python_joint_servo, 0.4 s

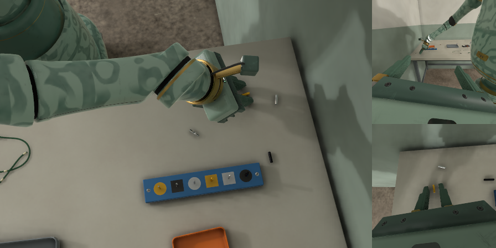R joints 22 65 -47 78 72 -26 13, 487 -503 16, 61 5 -79, 8 -100 0, 24. L joints 9 32 -13 108 141 -90 117, 358 108 234, -7 -99 -8, -96 9 -26, 110. Torso joints 391. Camera 325 -744 658, 7 31 -95, 96 -27 -2
right.servo_j([0.389, 1.133, -0.816, 1.354, 1.251, -0.458, 0.221])
right.gripper.move(0.024)
left.servo_j([0.166, 0.552, -0.218, 1.892, 2.458, -1.568, 2.046])
left.gripper.move(0.110)
torso.move(0.391)

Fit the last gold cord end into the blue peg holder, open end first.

right.servo_j([0.385, 1.126, -0.813, 1.350, 1.234, -0.455, 0.236])
right.gripper.move(0.000)
left.servo_j([0.167, 0.552, -0.219, 1.890, 2.458, -1.568, 2.046])
